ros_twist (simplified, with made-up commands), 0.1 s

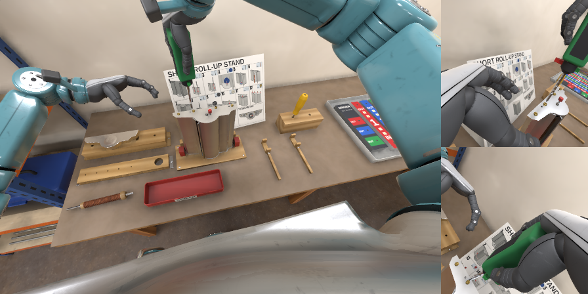R 514 -23 408, 4 1 -100, 94 34 4, 35, tips 23 20 124, 22 71 125, 5 69 125. L 527 108 298, -46 -73 -50, -85 53 0, 74, tips 15 -3 125, 24 -92 125, 7 -92 125. Base. Camera 119 -17 622, 53 -13 -84, -24 -97 0

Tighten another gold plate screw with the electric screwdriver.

right_twist: {linear: {x: 0.007, y: 0.004, z: 0.008}, angular: {x: -0.07, y: 0.02, z: 0.06}}
right_gripper: {position: 0.021}
right_thumb: {thumb_x: 0.000, thumb_y: 0.000, thumb_z: 0.000}
right_index: {index_x: 0.000, index_y: 0.000, index_z: 0.000}
right_middle: {middle_x: 0.000, middle_y: 0.000, middle_z: 0.000}
left_twist: {linear: {x: 0.000, y: 0.000, z: 0.000}, angular: {x: 0.00, y: 0.00, z: 0.00}}
left_gripper: {position: 0.074}
left_thumb: {thumb_x: 0.000, thumb_y: 0.000, thumb_z: 0.000}
left_index: {index_x: 0.000, index_y: 0.000, index_z: 0.000}
left_middle: {middle_x: 0.000, middle_y: 0.000, middle_z: 0.000}
cmd_vel: {linear: {x: 0.000, y: 0.000}, angular: {z: 0.00}}
